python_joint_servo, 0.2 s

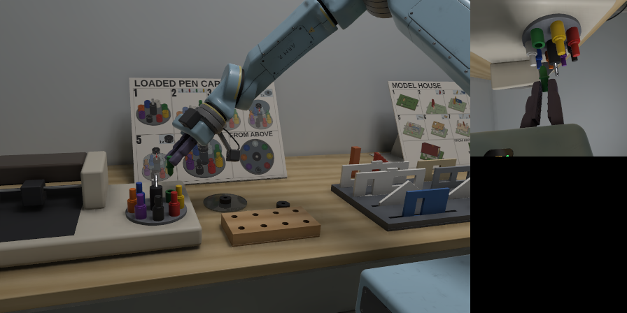R joints -14 48 32 95 30 39 -115, 472 449 144, -21 69 -69, -95 -30 0, 10. Torso joints 513. Camera -221 527 358, 92 -27 -29, -27 -96 4
arm.servo_j([-0.252, 0.834, 0.559, 1.652, 0.522, 0.675, -2.014])
arm.gripper.move(0.010)
torso.move(0.513)

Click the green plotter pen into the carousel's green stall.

arm.servo_j([-0.205, 0.896, 0.620, 1.672, 0.583, 0.608, -2.069])
arm.gripper.move(0.000)
